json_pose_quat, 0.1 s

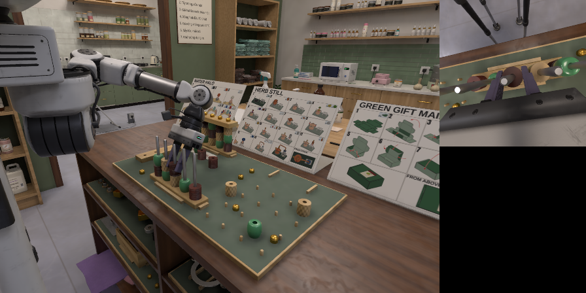R 515 39 98, -50 0 -87, -1 100 0, 34. Base. Camera 137 -560 431, 64 68 -36, 73 -69 1
{"arm": {"position": [0.515, 0.039, 0.098], "rotation": [0.258, 0.005, -0.966, 0.001], "gripper": 0.034}, "base": [0.000, 0.000, 0.000]}

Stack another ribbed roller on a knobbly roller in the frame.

{"arm": {"position": [0.516, 0.039, 0.098], "rotation": [0.256, 0.006, -0.967, 0.001], "gripper": 0.049}}
